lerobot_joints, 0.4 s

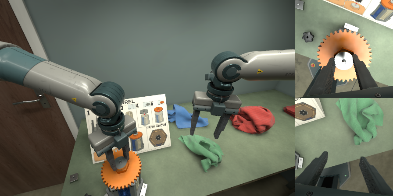R joints 123 52 -109 128 -70 84 -92, 456 -249 252, 0 0 -100, -27 -96 0, 76. L joints 117 24 -107 133 -75 70 -39, 401 68 198, -1 0 -100, 63 -78 -1, 42. Torso joints 678. Base. Camera 144 -8 624, 84 -7 -54, -8 -100 0
{"right_j1.pos": 122.5, "right_j2.pos": 52.0, "right_j3.pos": -109.3, "right_j4.pos": 128.4, "right_j5.pos": -70.5, "right_j6.pos": 83.7, "right_j7.pos": -92.3, "right_grip.pos": 60, "left_j1.pos": 116.9, "left_j2.pos": 24.2, "left_j3.pos": -107.4, "left_j4.pos": 132.9, "left_j5.pos": -74.9, "left_j6.pos": 69.8, "left_j7.pos": -38.7, "left_grip.pos": 33, "t1.pos": 677.9, "forward.pos": 0.0, "left.pos": 0.0, "turn_left.pos": 0.0}

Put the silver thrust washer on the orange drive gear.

{"right_j1.pos": 122.5, "right_j2.pos": 51.9, "right_j3.pos": -109.4, "right_j4.pos": 128.4, "right_j5.pos": -70.5, "right_j6.pos": 83.7, "right_j7.pos": -92.3, "right_grip.pos": 60, "left_j1.pos": 116.1, "left_j2.pos": 24.1, "left_j3.pos": -107.9, "left_j4.pos": 133.1, "left_j5.pos": -76.2, "left_j6.pos": 69.5, "left_j7.pos": -38.1, "left_grip.pos": 25, "t1.pos": 677.9, "forward.pos": 0.0, "left.pos": 0.0, "turn_left.pos": 0.0}
